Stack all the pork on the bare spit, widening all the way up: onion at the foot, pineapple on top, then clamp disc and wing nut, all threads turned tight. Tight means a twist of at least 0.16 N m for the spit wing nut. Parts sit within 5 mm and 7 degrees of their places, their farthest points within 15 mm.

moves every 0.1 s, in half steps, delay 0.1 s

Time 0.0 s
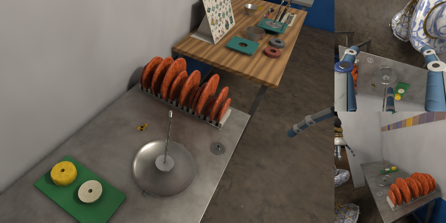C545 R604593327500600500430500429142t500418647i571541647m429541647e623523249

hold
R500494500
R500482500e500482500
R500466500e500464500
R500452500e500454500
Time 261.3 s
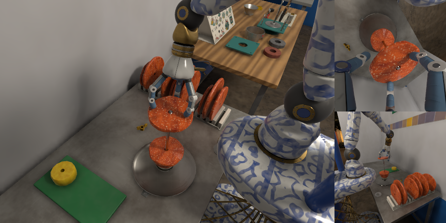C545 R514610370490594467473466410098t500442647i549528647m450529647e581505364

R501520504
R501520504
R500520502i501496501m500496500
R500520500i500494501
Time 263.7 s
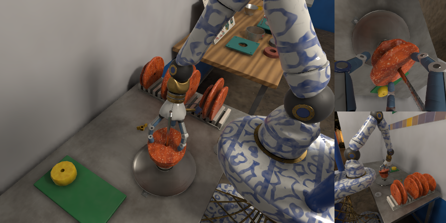C545 R514652370490594466473465410101t500442647i550532647m450531646e556521385

R500520500
R500514500m501496501
hold
Ri498495501m501494501
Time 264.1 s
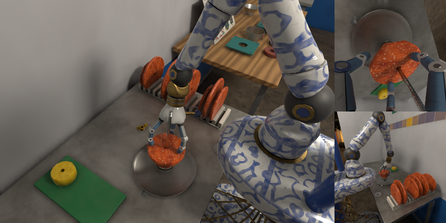C545 R514655370490594466473465410100t500442647i549531646m450531646e554523387

hold
Ri498494501m501493501
R500508500
R500502502i498493501m501492501
R503492507t500503500i496494500m503494500
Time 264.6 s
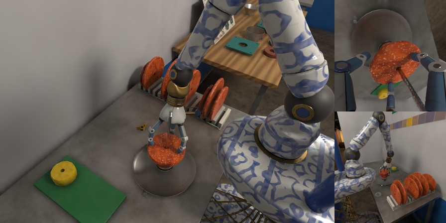C545 R514655370490593466473464410100t500442647i549530646m450531647e554523387

R506476522t500509500i492494500m508493500
R511460539t500511500i489495500m510495500
R517448560500504500500t500509500i489495500m511495500
R517446577500510498500t500506500i489494500m511495500
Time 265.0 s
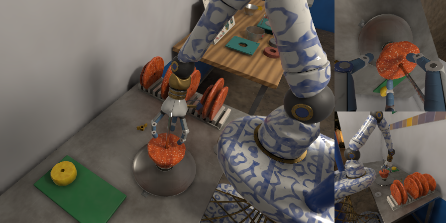C545 R515649375490594467473466410080t500451647i541523647m458523647e558520385

R515448589501518496500t500509500i489494500m511495500
R510450592503528496500t500512500i489494500m511494500
R503454588503540496500t500512500i489494500m511494500
R497454589501546494500t500512500i489494500m511494500
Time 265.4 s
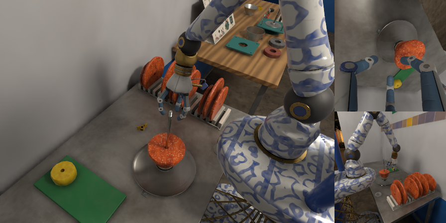C545 R518638394486594470458467415054t500463647i528516647m470517647e567515385

R488452593501548494500t500513500i495497500m510494500
R485452599503548494500t500511500i495497500m505497500
R482454602503548494500t500506500i497498500m504498500
R480456604503548494500t500503499i494497498m505497498
